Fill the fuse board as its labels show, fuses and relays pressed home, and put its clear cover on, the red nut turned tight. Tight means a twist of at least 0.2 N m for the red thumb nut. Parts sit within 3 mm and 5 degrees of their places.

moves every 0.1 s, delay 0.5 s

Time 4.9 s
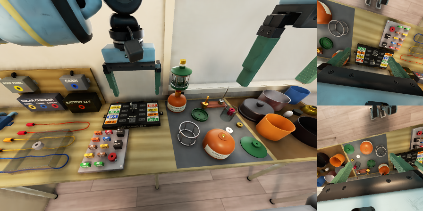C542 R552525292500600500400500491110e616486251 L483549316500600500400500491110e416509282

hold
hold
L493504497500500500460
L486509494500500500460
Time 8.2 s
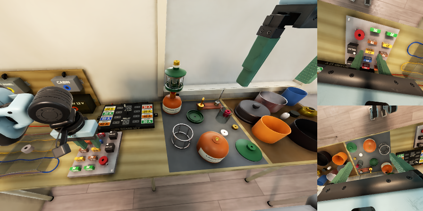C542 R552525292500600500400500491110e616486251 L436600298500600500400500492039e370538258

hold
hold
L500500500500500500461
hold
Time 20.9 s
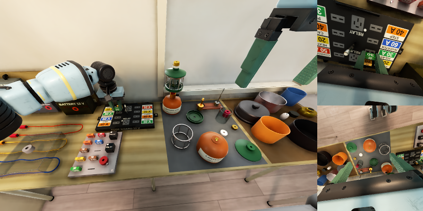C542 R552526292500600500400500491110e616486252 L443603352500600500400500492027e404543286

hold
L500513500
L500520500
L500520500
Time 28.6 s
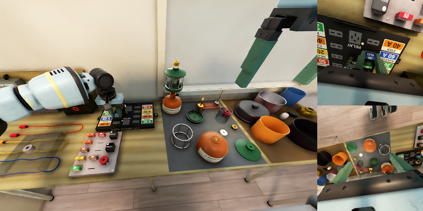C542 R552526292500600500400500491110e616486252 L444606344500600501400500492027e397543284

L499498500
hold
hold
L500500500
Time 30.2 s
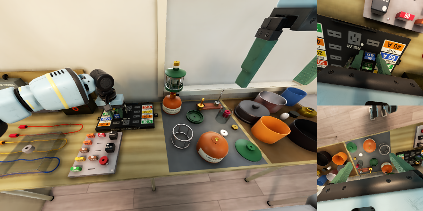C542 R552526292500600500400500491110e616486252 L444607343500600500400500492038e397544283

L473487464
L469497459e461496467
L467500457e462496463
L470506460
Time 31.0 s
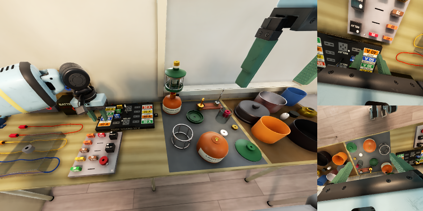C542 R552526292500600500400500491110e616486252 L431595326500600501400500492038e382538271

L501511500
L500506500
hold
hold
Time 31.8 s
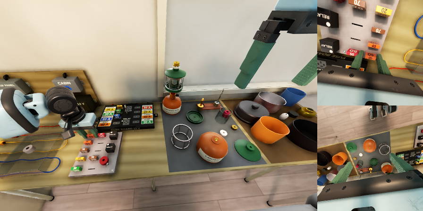C542 R552527293500600500400500491110e616486252 L423609315500600500400500492038e371545259

hold
hold
L500492500
L501482501
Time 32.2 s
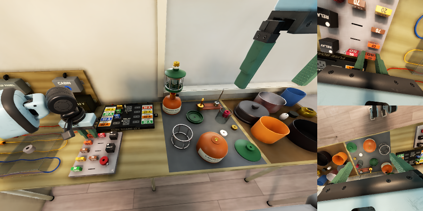C542 R552527293500600500400500491110e616486252 L423609315500600500400500492028e371545259

L503470503
L507464506e505482506
L518472515
L529485525
L535496531
L536500532
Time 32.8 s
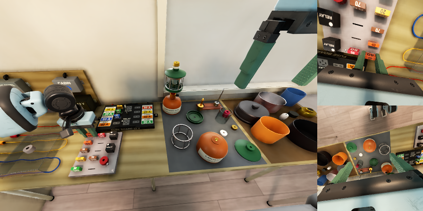C542 R552527293500600500400500491110e616486252 L423606315500600500400500492027e371544259

L532507527
L525513522
L514518513
L505518505e505505504
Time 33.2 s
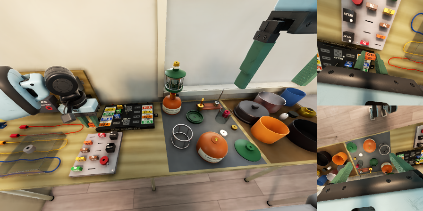C542 R552527293500600500400500491110e616486252 L430594321500600500400500492027e377538266

L500513500
L500505499
L499502500
L500502500
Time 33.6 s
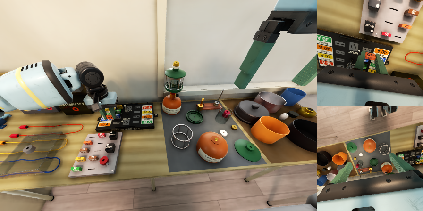C542 R552527293500600500400500491110e616486252 L443597333500600500400500492027e390540278

hold
hold
L500500500
hold
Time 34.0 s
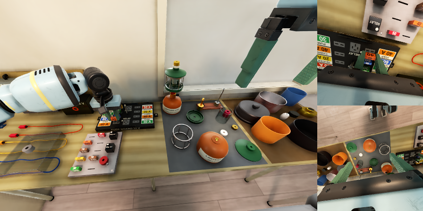C542 R552526292500600500400500491110e616486252 L445602334500600500400500492027e392541279

hold
L500503500
L500506500
L500508500
L500508501
L500506500
L500505500
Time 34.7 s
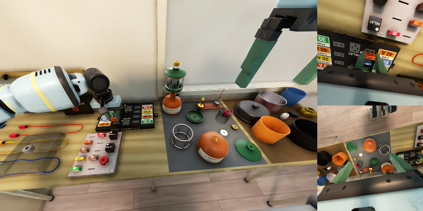C542 R552526292500600500400500491110e616486252 L445602334500600500400500492027e392541279

hold
hold
L500512500
L500520500
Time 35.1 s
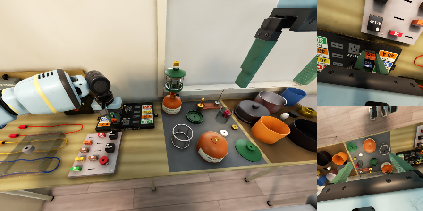C542 R552526292500600500400500491110e616486252 L445605334500600500400500492027e392543279

L499520500
L499520500
L499513500
L499509500
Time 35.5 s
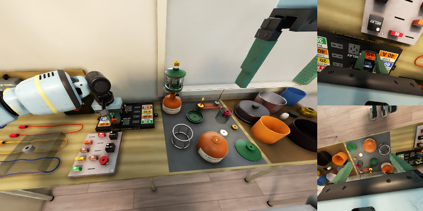C542 R552526292500600500400500491110e616486252 L445605335500600501400500492027e392543279

L499504500
L499499500
L499498500
hold
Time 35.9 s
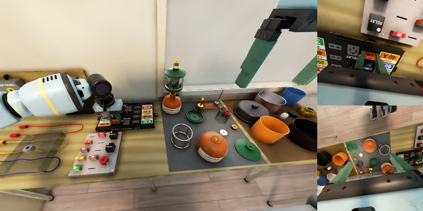C542 R552526292500600500400500491110e616486252 L445608335500600501400500492027e392544280

hold
L500500500
hold
hold
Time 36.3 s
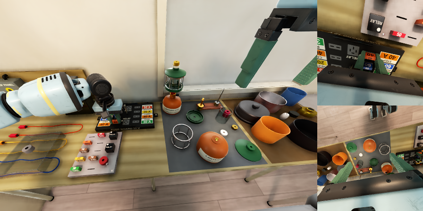C542 R552526292500600500400500491110e616486251 L445607334500600500400500492027e392544279

hold
L500500499500500500511
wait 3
L500496501
L499487501
L497478496
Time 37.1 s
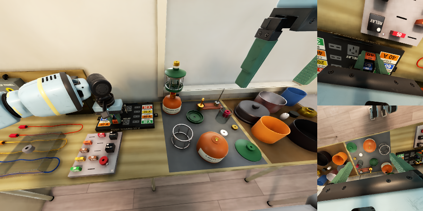C542 R552526292500600500400500491110e616486251 L445608334500600501400500492029e392544279

L492472486
L486474475
L480485464
L479502461e471497473
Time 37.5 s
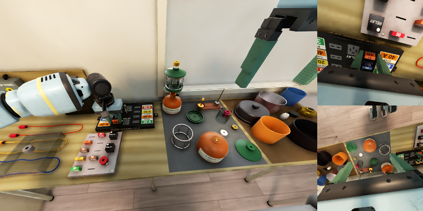C542 R552526292500600500400500491110e616486251 L445606334500600500400500492038e392544279

L484520471500501500500
L490529483
L496528492
L499519498
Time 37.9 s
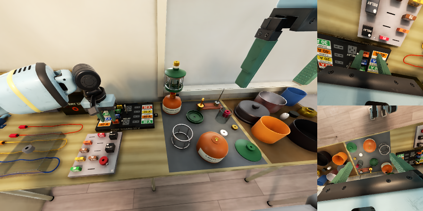C542 R552526292500600500400500491110e616486252 L441596327500600501400500492038e386540275

L501512500
L500506500
hold
hold
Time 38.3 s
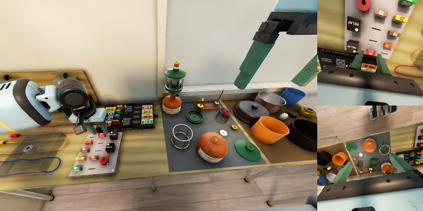C542 R552527293500600500400500491110e616486252 L434605316500600501400500493038e377542266

L500500500500500500461
hold
hold
hold
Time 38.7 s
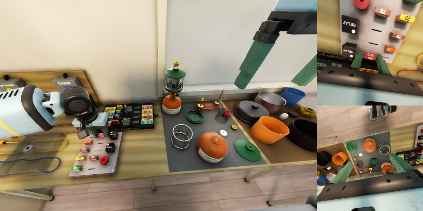C542 R552527293500600500400500491110e616486252 L434609316500600501400500493038e376545266

hold
hold
Re499505500 L500489500
L502478501
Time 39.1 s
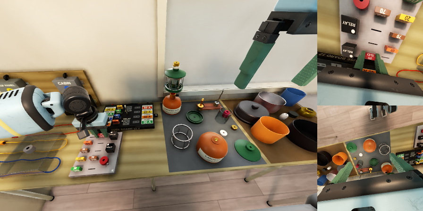C542 R552527293500600500400500491110e616486252 L434609316500600501400500493028e376545266

L508467505
L518462513
L531475521
L542491528e538494533
L547500531e546496535
L547500532500500500500e549498532
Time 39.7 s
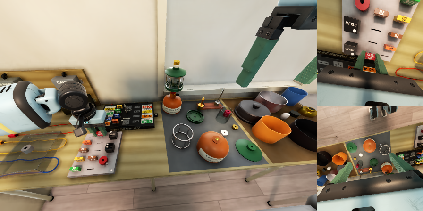C542 R553525292500600499400500491110e616486251 L435603315500600500400500493027e376543265

L546500533e549500527
L542501536e550502523
L528501541e548502519
L513501546e544503514
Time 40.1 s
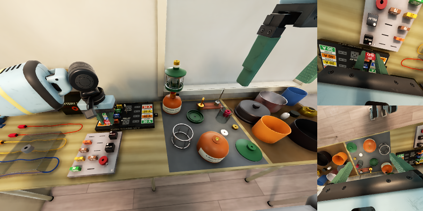C542 R552525292500600500400500491110e616486251 L447592324500600500400500493027e387538275

L502503543e538503510
L496505538e534505507
L493507535e536505506
L494513524500500500500
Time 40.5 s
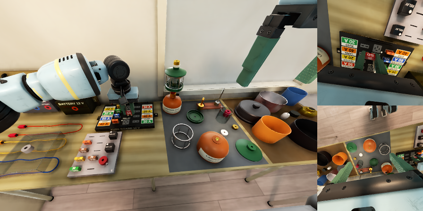C542 R552525292500600500400500491110e616486251 L466592338500600500400500493027e409538288

L497520511
L497519503
L498511501
L499504500
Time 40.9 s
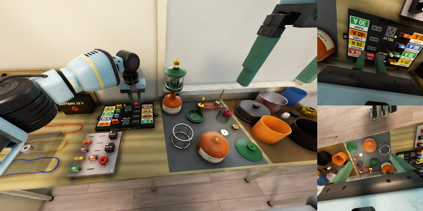C542 R552525292500600500400500491110e616486251 L469593356500600500400500493027e427539292

L500502500
hold
hold
hold
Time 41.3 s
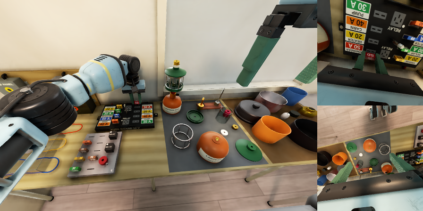C542 R552525292500600500400500491110e616486251 L468600362500600500400500493027e435543293

L499503501
L498506502
L499509502
L499509501
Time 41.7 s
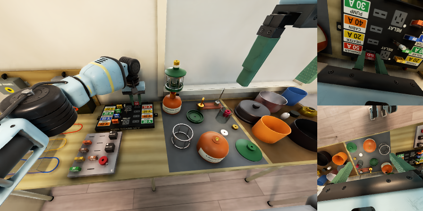C542 R552525292500600500400500491110e616486251 L468601362500600500400500493027e434544293

L500507500
hold
hold
L499514500
L499522500
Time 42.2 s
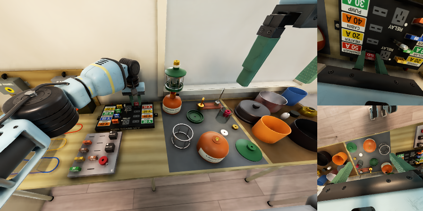C542 R552525292500600500400500491110e616486251 L467603363500600500400500493027e435545293

L499521500500500500500
L499522501
L499515501
L499511501
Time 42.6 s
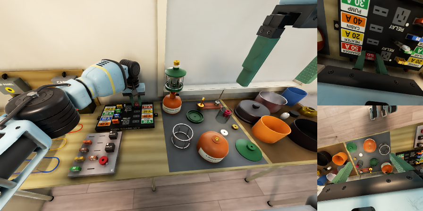C542 R552525292500600500400500491110e616486252 L467604363500600500400500493027e435546294

L499505500
L499500500
hold
L499499501
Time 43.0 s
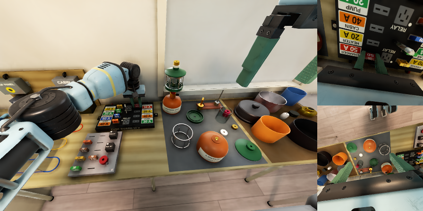C542 R552525292500600500400500491110e616486252 L467606364500600501400500493027e436548294

hold
hold
L499499500500500500511
hold
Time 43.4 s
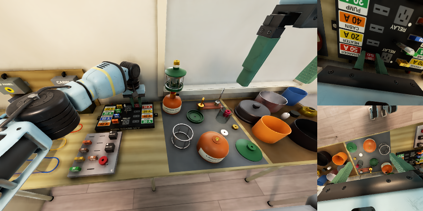C542 R552525292500600500400500491110e616486251 L467606363500600500400500493027e435547293

hold
hold
L501499500
L500491500
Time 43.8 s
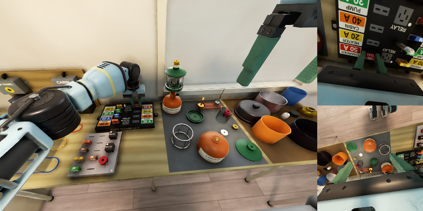C542 R552525292500600500400500491110e616486251 L467606363500600500400500493028e435547293

L500482498
L502474487e480482499
L505473474
L505483463
L505494457500499500500
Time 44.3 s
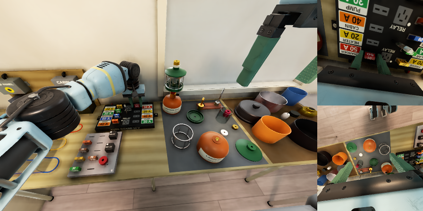C542 R552525292500600500400500491110e616486251 L467605363500600500400500493038e435547293

L497500454
L487500453e457496486
L476500454
L468500457
